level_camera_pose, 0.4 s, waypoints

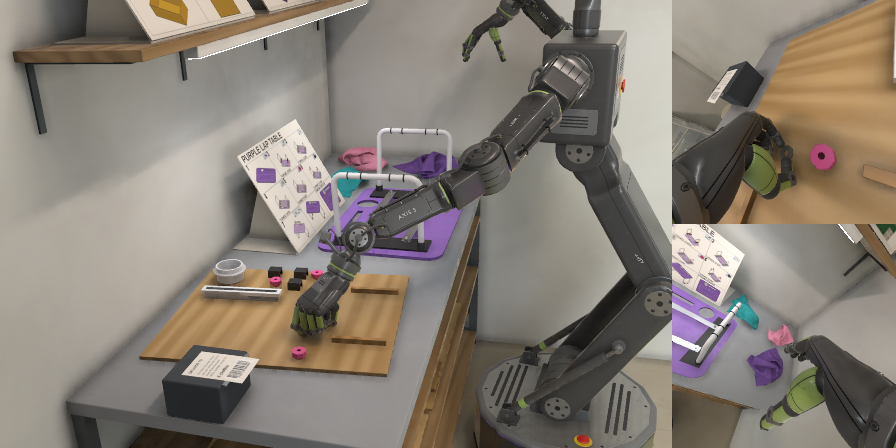R 447 332 2209, 1 100 0, -90 1 43, 96, tips 15 -12 123, 21 106 124, 4 106 125, -13 107 122, -28 104 102. L -76 737 1257, -1 100 0, 83 1 55, 9, tips 18 -29 107, 18 -62 108, 7 -44 70, -9 -40 62, -21 -39 56. Base. Camera 742, -2 36 93, 100 5 0
R612583802501600500410501543096t500500500i500500500m500500500r500500500l500500500 L481684564499600500583501555009t500500500i500500500m500500500r500500500l500500500 B500500500

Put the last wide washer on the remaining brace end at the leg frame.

L481684564499600500583501555000t500498499i501504499m500500496r500500497l500499497
